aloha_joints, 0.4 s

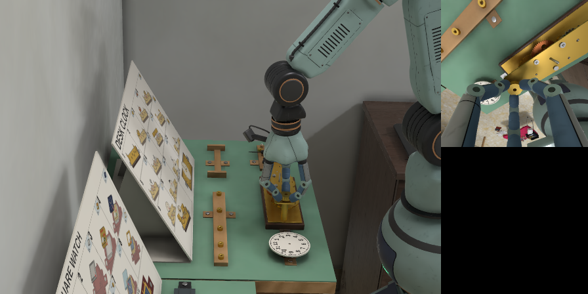R joints -10 -2 132 -2 44 167, 280 55 883, -8 0 -100, -91 -41 7, 19, tips 0 -17 146, 16 9 145, -16 8 146. Torso joints 166. Base. Camera 470 1387 1687, -3 -89 -46, -100 2 4
[-0.176, -0.043, 2.304, -0.028, 0.765, 2.916, 0.14, 0.000, -0.017, 0.146, 0.016, 0.009, 0.145, -0.016, 0.008, 0.146, 0.166, 0.000, 0.000, 0.000]

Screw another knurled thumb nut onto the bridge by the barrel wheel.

[-0.177, -0.041, 2.306, -0.036, 0.765, 2.880, 0.03, 0.000, -0.009, 0.142, 0.006, 0.003, 0.140, -0.006, 0.003, 0.141, 0.166, 0.000, 0.000, 0.000]
